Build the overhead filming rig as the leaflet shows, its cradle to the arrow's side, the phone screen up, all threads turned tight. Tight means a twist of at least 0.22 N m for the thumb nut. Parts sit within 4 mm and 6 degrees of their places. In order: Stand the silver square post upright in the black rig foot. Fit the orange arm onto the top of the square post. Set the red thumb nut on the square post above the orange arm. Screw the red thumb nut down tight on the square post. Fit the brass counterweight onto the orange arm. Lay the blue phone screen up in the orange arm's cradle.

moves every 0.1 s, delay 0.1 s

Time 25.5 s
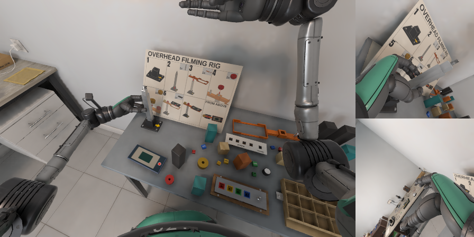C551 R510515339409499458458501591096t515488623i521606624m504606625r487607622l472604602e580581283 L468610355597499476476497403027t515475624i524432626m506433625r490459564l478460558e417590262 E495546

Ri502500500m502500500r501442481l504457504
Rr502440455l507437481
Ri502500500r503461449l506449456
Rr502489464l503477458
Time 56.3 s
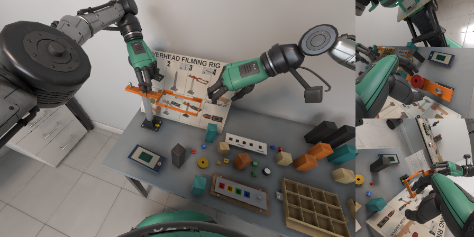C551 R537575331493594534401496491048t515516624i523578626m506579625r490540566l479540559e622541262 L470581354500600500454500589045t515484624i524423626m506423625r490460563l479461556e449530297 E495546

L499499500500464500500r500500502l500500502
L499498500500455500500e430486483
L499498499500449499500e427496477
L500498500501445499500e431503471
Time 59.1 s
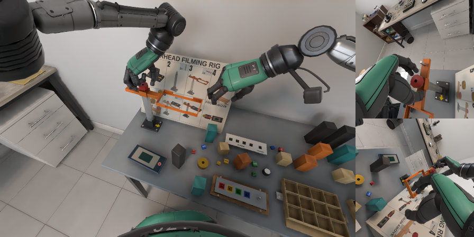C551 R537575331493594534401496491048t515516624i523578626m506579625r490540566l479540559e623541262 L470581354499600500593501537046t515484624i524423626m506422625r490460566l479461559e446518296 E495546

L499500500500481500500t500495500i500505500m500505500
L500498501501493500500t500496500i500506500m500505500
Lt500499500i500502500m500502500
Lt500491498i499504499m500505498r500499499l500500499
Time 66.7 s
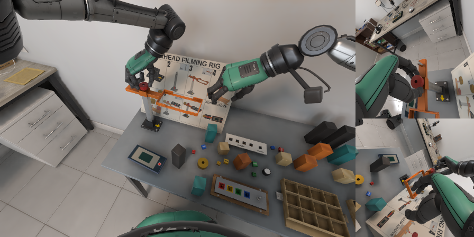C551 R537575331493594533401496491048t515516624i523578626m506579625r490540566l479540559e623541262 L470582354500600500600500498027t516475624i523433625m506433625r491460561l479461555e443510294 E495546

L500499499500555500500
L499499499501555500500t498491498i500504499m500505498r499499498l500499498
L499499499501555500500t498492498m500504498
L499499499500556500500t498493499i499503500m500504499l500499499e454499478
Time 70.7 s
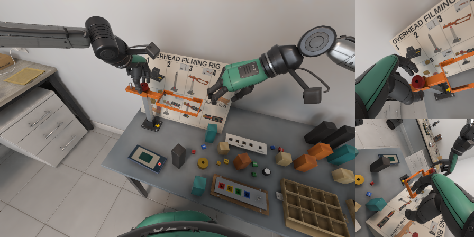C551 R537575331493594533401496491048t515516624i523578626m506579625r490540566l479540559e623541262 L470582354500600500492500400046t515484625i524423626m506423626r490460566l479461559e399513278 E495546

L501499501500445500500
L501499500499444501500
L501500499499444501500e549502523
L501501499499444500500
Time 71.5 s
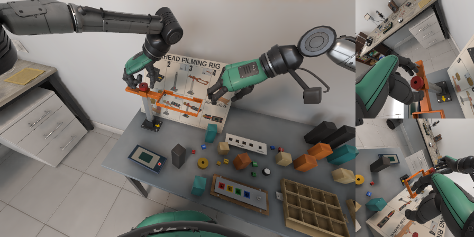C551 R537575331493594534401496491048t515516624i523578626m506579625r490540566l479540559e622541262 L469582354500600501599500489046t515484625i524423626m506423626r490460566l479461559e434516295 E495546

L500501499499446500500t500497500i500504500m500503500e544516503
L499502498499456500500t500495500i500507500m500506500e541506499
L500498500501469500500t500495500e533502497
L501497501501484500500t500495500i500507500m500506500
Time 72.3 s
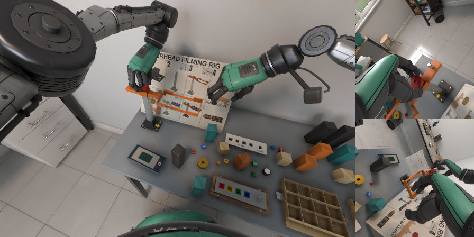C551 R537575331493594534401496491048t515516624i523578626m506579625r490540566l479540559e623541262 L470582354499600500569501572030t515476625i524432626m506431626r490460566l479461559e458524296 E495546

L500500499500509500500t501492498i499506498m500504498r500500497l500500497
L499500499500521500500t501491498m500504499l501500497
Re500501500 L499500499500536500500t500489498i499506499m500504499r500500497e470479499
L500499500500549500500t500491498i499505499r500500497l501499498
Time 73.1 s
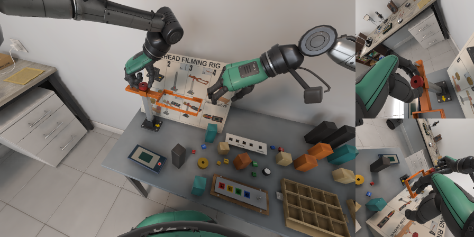C551 R537575331493594533401496490048t515516624i523578626m506579625r490540566l479540559e622541262 L470582354499600500598501478027t516475624i524434625m506433625r490460560l479461554e439508293 E495546

L499499500500556500500t499490498l500499498
L499499500501556500500t499492498i499505499m500504499r500499498
L500499499501555500500t499494499i500504499m500502499r499499499l500499499e454499478
L499499499500555500500t499496499i500503499r499498500l500499500
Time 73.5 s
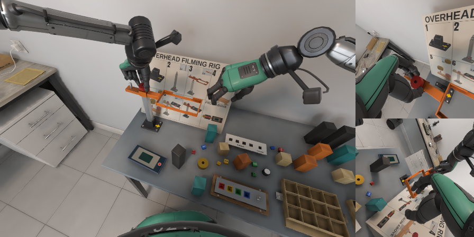C551 R537576331493594533401496491048t515516624i523578626m506579625r490540566l479540559e623541262 L470582354500600500549500413027t515476624i524434626m506433625r490459557l479460552e417508287 E495546

L499500499500553500500t499497499i500502499m500501499r500499501l500500501e462507478
L498500500500550500500r500500503l501501502
L498499500500545500500t499497500r500501503l501501503
L498499501500541499500t499493499i499503499m500502499
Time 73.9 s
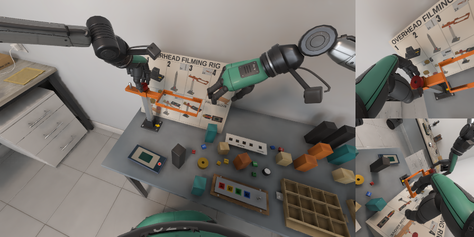C551 R537575331493594534401496491048t515516624i523578626m506579625r490540566l479540559e623541262 L470582354499600500474500404028t515476624i524434625m506432625r490458559l479460553e401510278 E495546

L499500501500538499500t499490498i499505499m500504499r500500499l500499500
L499501501500538499500t499491498r500499497l500499498
L499501501499539499500e497540507
L499501501499541500500t499494499m500503499r500499498l500500498e504545511
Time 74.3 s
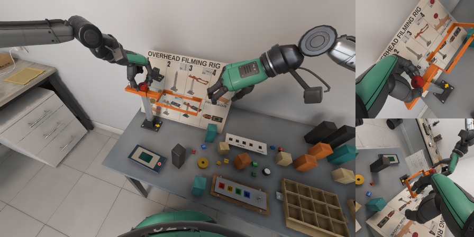C551 R537575331493594534401496491048t515516624i523578626m506579625r490540566l479540559e623541262 L470582354500600501425500434027t515475624i524434626m506433625r490458558l478459553e395518276 E495546

L498501500499546500500i499504499
L499501500499551500500t498495499l501500500
L500502500499554500500t498496499m500502499r500501501l501500501
L501502500499556500500i500504499m500502500r500501502l501500502
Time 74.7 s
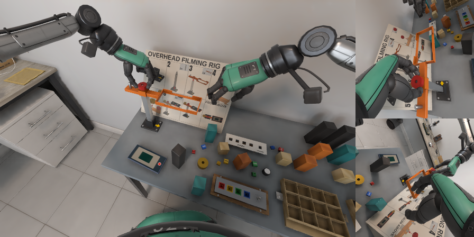C551 R537575331493594534401496491048t515516624i523578626m506579625r490540566l479540559e623541262 L469582354500600500400500498027t515475624i524433626m506432625r490457557l479459552e402533284 E495546

L501502499499556500500r500501502e563498529
L501502499499554500500
L501501500500545501500t500498500i500501500m500501500
L501501499500534501500t501500500i499499500m500500499r500500499l500500499
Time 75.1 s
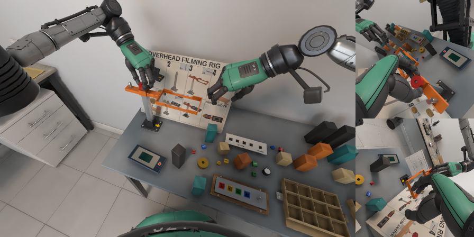C551 R537575331494594534401496491048t515516624i523578626m506579625r490540566l479540559e623541262 L469582355501600500429501571028t514476624i524434625m506432625r490458559l479459554e427534295 E495546

L500501498499520502500t501501500i499498500m500499499
Lt500502500i500498500m500498500
L499500500500494502500t500502500i500498500m500497500
L499500501500483501500t500504500i500496500m500495500
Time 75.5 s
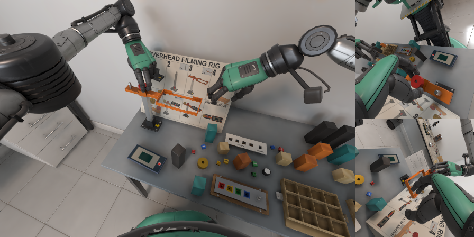C551 R537575331493594534401496491048t515516624i523578626m506579625r490540566l479540559e622541262 L469582354500600499447501585031t515477624i524432626m506431625r490458559l479459553e445533298 E495546

L499500500500469500500t500506500i500491500m500492500r500500502l500500502e442500491
L499499500500455500500r500502503l500500503
L499498499500447500500i500495500r500503504l500501503
L500498499500445499500m500499500r500502503l500500503e435497470
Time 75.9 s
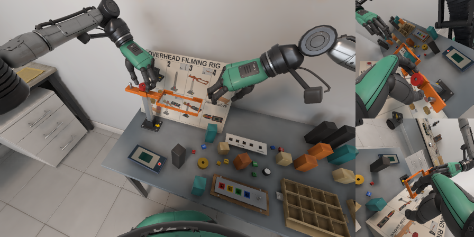C551 R537575331493594533401496491048t515516624i523578626m506579625r490540566l479540559e622541262 L469582354499600500417499556044t515482624i524424626m506423625r490459560l478459555e423534294 E495546

L500499498500444499500r500500502l500500502
L500499498500444499500r500500502l500500502
L501499499500448499500r500500502e469481475
L502499500500453499500r500500502
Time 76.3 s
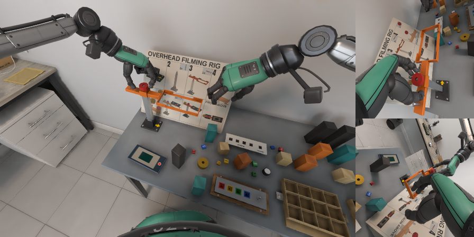C551 R537575331493594533401496491048t515516624i523578626m506579625r490540566l479540559e623541262 L469582354499600500405499468046t515484624i524423626m506422625r490461564l478460558e400531282 E495546

L501499500501457499500r500499502l501501502e490473487
L501499499501459499500
L501499499500460500500e506471498
L501500500499460500500
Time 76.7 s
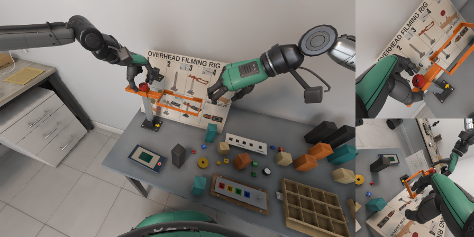C551 R537575331493594533401496491048t515516624i523578626m506579625r490540566l479540559e623541262 L469582354500600500443500418046t515484624i524423626m506422625r490460566l479461560e395520276 E495546

L501499500500456500500
L501500500500452500500e523486514
L501500501500449500500
L501500501500446500500e540491523
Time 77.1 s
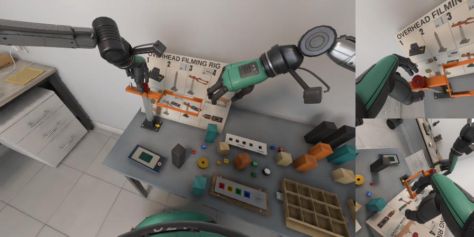C551 R537575331493594533401496491048t515516624i523578626m506579625r490540566l479540559e623541262 L470582354500600500506500400046t515484624i524423626m506422625r490460566l479461560e402512280 E495546

L501500500500444500500
L501499500499444501500e547502523
L501500499499444501500
L501501499499444500500e547511518
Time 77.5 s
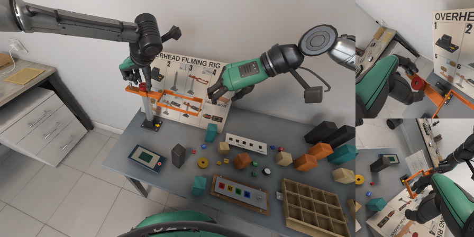C551 R537575331493594534401496491048t515516624i523578626m506579625r490540566l479540559e622541262 L469582354500600501577501437046t515484624i524423626m506422625r490460566l479461560e419510289 E495546

L502501498498444500500
L501500498498444500500
L501502499499445500500
L500502499499446500500t500498500i500502500m500501500e542519505
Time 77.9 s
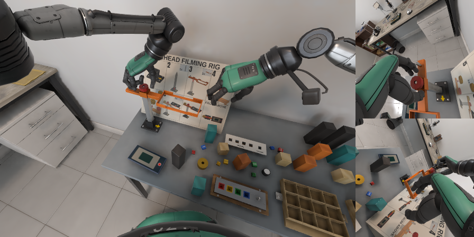C551 R537576331493594533401496491048t515516624i523578626m506579625r490540566l479540559e622541262 L470583355500600500599500515046t515484624i524423626m506422625r490460566l479461560e438518296 E495546

L500502499499455500500t500493500i500506500m500507500e541510501
L500498501500467500500t500490500m500510500e534505497
L500496501501482500500t500495500i500506500m500504500
Lt500496500i500506500m500505500
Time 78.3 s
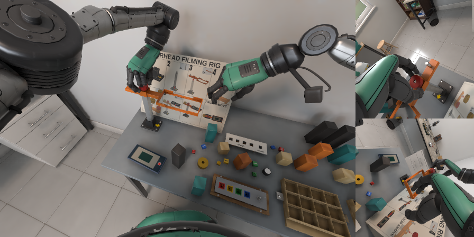C551 R537575331493594533401496491048t515516624i523578626m506579625r490540566l479540559e622541262 L470582354499600500573501569033t515477624i524428626m506430625r490460566l479461560e455523296 E495546

Lt500498499i500502499m500501499
Lt501487497i499506498m500507498r500499498l500500498
Lt502479494i499509498m500510497r500500497l500500497
L500500499500508500500i499509498l501500497
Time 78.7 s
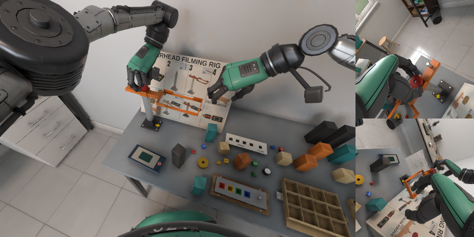C551 R537575331493594534401496491048t515516624i523578626m506579625r490540566l479540559e623541262 L470582354499600500571501570028t515474624i524432625m506431625r490460565l479461559e456523296 E495546

L500500499500519500500i499509498m500511497r500500497l501500497
L500500499500534500500t500483496i499508498m500510497r500500497e474482499
L500499500500546500500t499485496i499507498m500508497l500500498
L500499500501552499500t498487497i499506499m500507498r500500497l500500498
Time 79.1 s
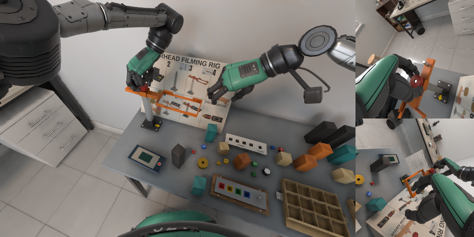C551 R537575331493594534401496491048t515516624i523578626m506579625r490540566l479540559e622541262 L470582354499600500592501539026t517474624i524433625m506432625r491460562l479461556e450519296 E495546

L500499500500554500500t498489497i499505499m500506498l500500498
L500499499500554500500t498490497i499504499m500505498r500500497l500499498e458484490
L500499499500553500500t498491498i499503499m500505499r499499497l500499498e452493488
L499499499500553500500t499492498m500504499
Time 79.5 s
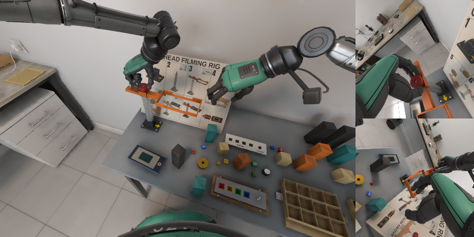C551 R537576331493594533401496491048t515516624i523578626m506579625r490540566l479540559e622541262 L470583354499600500592500460027t516474624i524433625m506432625r491460559l479460553e433509293 E495546

L499499500501553500500l500499499e454494481
L499499500500553500500r500499499l500499499
L499499499500553500500e457502478
L499499500500553499500
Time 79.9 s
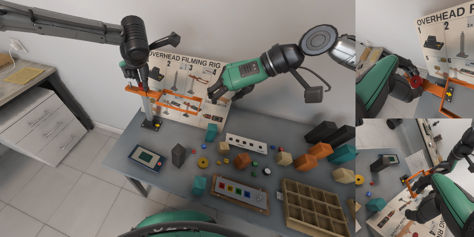C551 R537575331493594533401496491048t515516624i523578626m506579625r490540566l479540559e623541262 L470582354499600500535500406027t516474624i523433625m506432625r490459557l478459552e414507285 E495546

L498499500500552499500t498491498m500505498r500498499e466510480
L498499500500547499500
L498499501501542499500
L499499501500539499500
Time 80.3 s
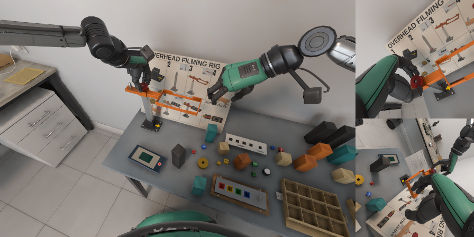C551 R537575331493594534401496491048t515516624i523578626m506579625r490540566l479540559e623541262 L470582354499600500470500405027t516474624i523432625m506432625r490457556l478459551e399511277 E495546

L499499501500538499500
L500499501500538499500e496537506
Re500498500 L499500501499539500500e502544510
L499501500499545500500
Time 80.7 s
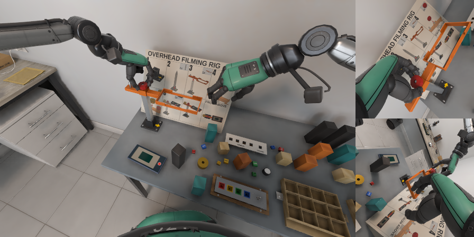C551 R537575331493594533401496491048t515516624i523578626m506579625r490540566l479540559e623541262 L470582354500600501418500442027t515474624i523432625m506431625r490457556l478459551e395522277 E495546

L499500500499551499500
L500500500499554499500
L501500500499554500500
L501501499499554500500
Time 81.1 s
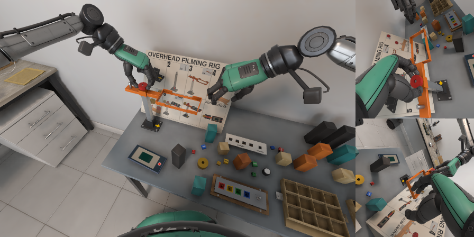C551 R537575331493594534401496491048t515516624i523578626m506579625r490540566l479540559e623541262 L469582355500600501401500514027t515474624i524432625m506431625r490457556l478459551e405534286 E495546

L502501499499552500500t499494499m500504499e566494525
L502500499499542500500t500498500i500501500m500501500
L501499499499529501500t500501500i500499500m500499500
L501500499499514501500t500501500i500498500m500498500
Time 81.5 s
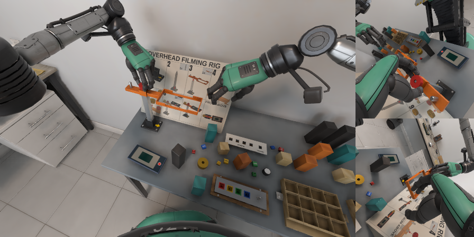C551 R537575331493594533401496491048t515516624i523578626m506579625r490540566l479540559e622541262 L469582355501600500432501573028t516475624i524432625m506431625r490457556l478459551e430533296 E495546

L500500499500501501500t499502500i500498500m500498500
L499500499500489501500t500502500i500497500m500497500
L499500499500477501500t500507500i500494500m500494500r500501502l500501502
L499500500500461500500t500507500i500494500m500494500r500502504e444500485
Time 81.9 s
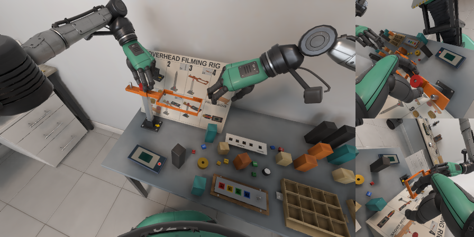C551 R537575331493594534401496491048t515516624i523578626m506579625r490540566l479540559e623540262 L469582354500600500428500570034t515477624i524429625m506428625r490457556l478459551e433533297 E495546

L499499500500448500500r500501503l500502505
L499498499500442500500i500498500r500501506l500501503
L500498499500442499500r500501505e447492468
L501499499500446498500r500500504l501500502
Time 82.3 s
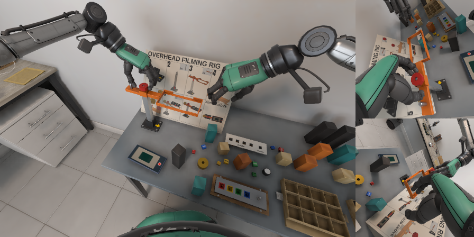C551 R537575331493594533401496491048t515516624i523578626m506579625r490540566l479540559e623541262 L469583354498600500400498501045t515483624i524423625m506423625r490459561l478461556e408534287 E495546

L502499499500451499500r500500502e474477478
L501499499500454499500r500500502
L501499500501457499500l500500502
L501499500501459499500e499475494
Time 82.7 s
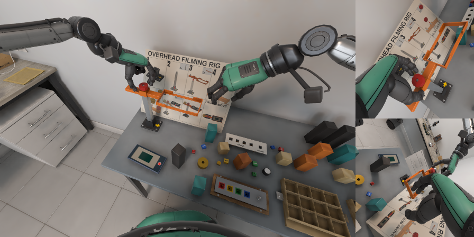C551 R537575331493594533401496491048t515516624i523578626m506579625r490540566l479540559e623540262 L469582354500600500424500435045t515483624i524423625m506422625r490459565l479461557e395525278 E495546

L501499500500460500500r500500501l500500502e509470500
L501499500500460500500
L501501500500459500500
L501499501500453500500
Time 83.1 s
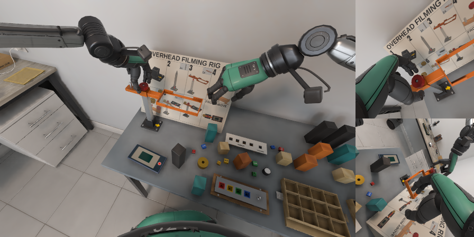C551 R537575331493594533401496491048t515516624i523578626m506579625r490540566l479540559e623540262 L470582354500600500474500403045t515483624i524423625m506422625r490459566l479461559e398514277 E495546

L500500500499446500500e535487521
L501499500499442500500
L502499500500441501500
L501501500499441501500e551504524
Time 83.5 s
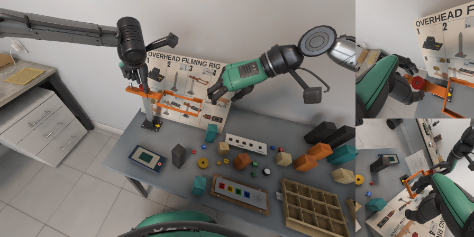C551 R537575331493594534401496491048t515516624i523578626m506579625r490540566l479540559e623541262 L470582354501600501551500414045t515483624i524423625m506422625r490459566l479461559e411510285 E495546

L501501500499441501500
L501500499498441500500
L501501498498441500500e546521514
L501501498499441500500
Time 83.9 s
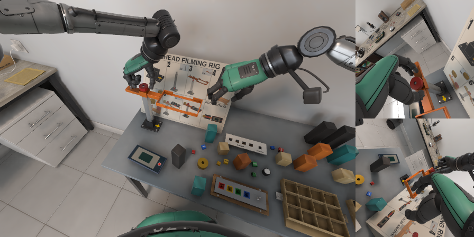C551 R537576331493594533401496491048t515516624i523578626m506579625r490540566l479540559e622541262 L469582355500600501599500484045t515483624i524423625m506422625r490459566l479461559e431514294 E495546

L501500499499443500500t500498500i500501500m500502500e542525507
L500501499499454500500t500495500i500507500m500507500e537515502
L500501499499467500500i500510500e532506499
L500498500500482500500t500496500i500504500m500505500
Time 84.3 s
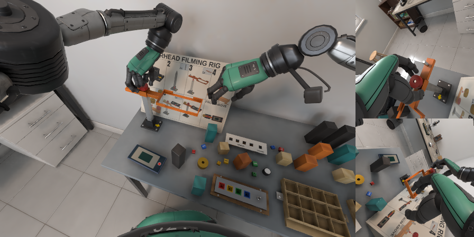C551 R537575331493594533401496491048t515516624i523578626m506579625r490540566l479540559e622540262 L470583354499600499586501552042t515482624i524425625m506425625r490459566l479461559e449523297 E495546

L500498500501494500500t500496500i500504500m500505500
L499499500500499500500t499496500
Lt499496500
Lt500495499m500503499
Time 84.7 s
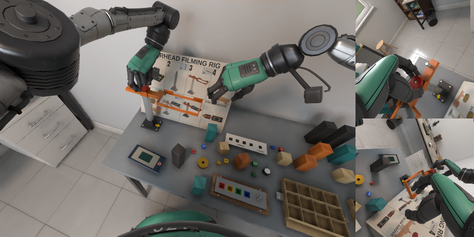C551 R537575331493594534401496491048t515516624i523578626m506579625r490540566l479540559e623540262 L470582354499600500576501565030t515477625i524432625m506431626r490459566l479461559e454523297 E495546

L500500500500501500500t501490498i499503499m500505498r500500497l500500497
L500500499500509500500t501492498l501500497
L500500499500520500500t501491498i499505499m500507498e483488499
L500500500501535500500r500500497l501499498e472484499
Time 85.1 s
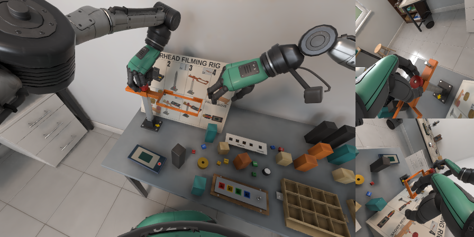C551 R537575331493594533401496491048t515516624i523578626m506579625r490540566l479540559e622540262 L470582354499600499582501558027t516475624i523433625m506432625r490459564l479461557e453522296 E495546

L500499500501549500500t499492498l501500498
L500499500500557500500t498491498i500504499r500500497l500500498
L500499500500558500500t498490498r500500497l500500498e460473488
L500499499500558500500i500504499l500500498
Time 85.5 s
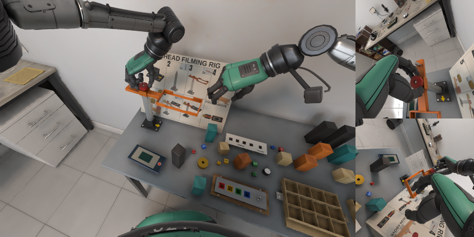C551 R537575331493594533401496490048t515516624i523578626m506579625r490540566l479540559e623540262 L470582354499600500600501498027t517475624i523434625m506433625r491460561l479460555e438514295 E495546

L500499498500558500500r500499497l500499498e454482482
L499499499500558500500t499491498i500503499m500505498l500499498
L499499499500558500500t499492498e452494477
L499499499500558500500t498493499i500502500r499499499l500499499
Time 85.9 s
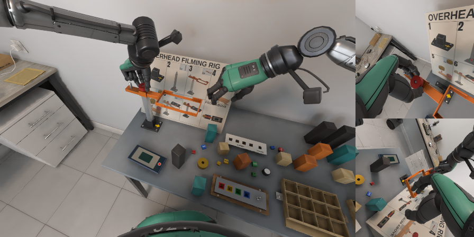C551 R537576331493594533401496490048t515516624i523578626m506579625r490540566l479540559e623541262 L470583354499600500554500416027t516475624i524434625m506432625r491459558l479459552e419507288 E495546

L499499500500558499500
L499499500500552499500m500504499r499499499e466510480
L498499500501544499500t498494499r500499500
L499499501500539499500t498495499i499501500m500503499r500500501l500500501
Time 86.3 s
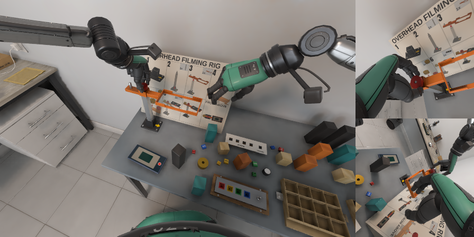C551 R537575331493594534401496491048t515516624i523578626m506579625r490540566l479540559e623541262 L470583354500600500484500401027t516476625i524434625m506432626r490458557l478459551e402509278 E495546

L499500501500538499500t498497499r500500502l500501502
Re500499500 L499500501500538499500t498498499i500500499m500502499r500501503l501501503e490532501
L499500501499537500500t498499499r500501503l501501503e494542505
L498500501499541500500t498498500r500501503l501501503e503550511
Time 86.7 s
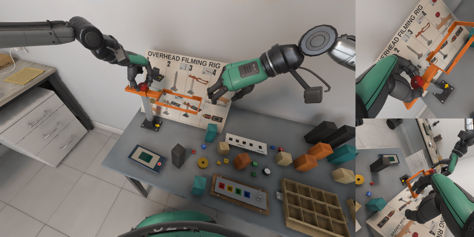C551 R537575331493594534401496491048t515516624i523578626m506579625r490540566l479540559e623540262 L470582354500600501427500432029t516476624i524433625m506432626r490458559l479459554e396518276 E495546

L499500500499547499500t499494499i500503500m500503499e515549517
L499502499499552499500t500489498i499505499m500505498r500500499l500500499
L500502500500556500500t501489498i499507499m500505499r500500497
L501501500500552500500t500495499i499504499m500502499r500500499l500500499
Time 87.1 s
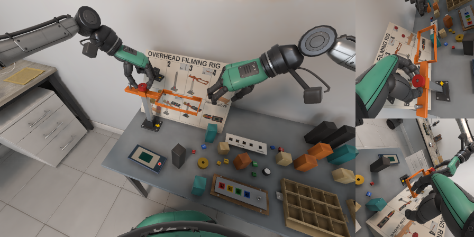C551 R537575331493594534401496491048t515516624i523578626m506579625r490540566l479540559e623540262 L469582354500600500400500496027t515475624i524432625m506434625r490459561l479460555e402536283 E495546

L502501499500540500500t500501500i500501500m500499500r500500501l500500501
L501501499500525500500t500502500i500499500m500498500
L499501499500511501500t500502500i500498500m500497500
L499500500500498501500t499503500i500497500m500497500
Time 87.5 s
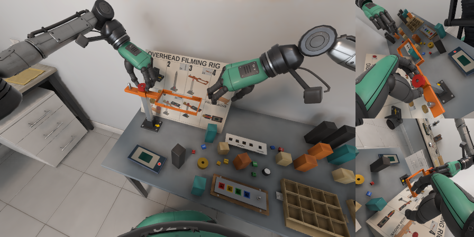C551 R537575331493594534401496491048t515516624i523578626m506579625r490540566l479540559e622540262 L470582354501600500411501545030t515477624i524431625m506433625r490459561l478460555e418538292 E495546

L500500500500486501500t500503500i500497500m500497500
L499500500500473501500t500507500i500493500m500491500r500500502l501500501e470499486
L499499500500460500500t500505500m500491500r500501503l501501502
L499498500500451500500i500496500m500494500r500501503l501501503
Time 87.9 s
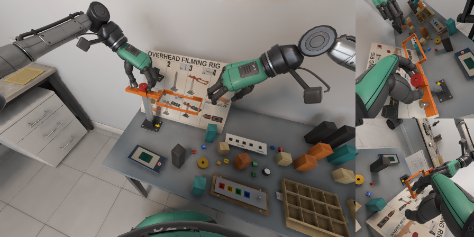C551 R537575331493594533401496490048t515516624i523578626m506579625r490540566l479540559e622540262 L469583354499600500402499519041t515481624i524425626m506426625r490459562l479460556e412538289 E495546

L500499499500448500500r500500502e462490474
L501499499501450499500r500500502l500500502
L501499499501454499500
L501498500501456499500
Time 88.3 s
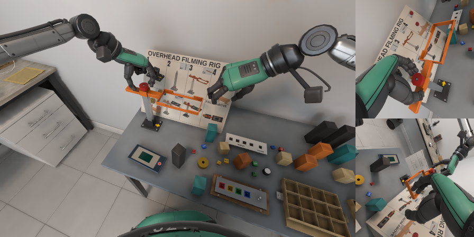C551 R537575331493594533401496491048t515516624i523578626m506579625r490540566l479540559e623540262 L469582354500600500415500447046t515484624i524423626m506422625r490460565l479461559e396534279 E495546

L501499500500457500500
L501500499500457500500e504495503
L501500500500455500500
L501500500500451500500t500499500i500501500
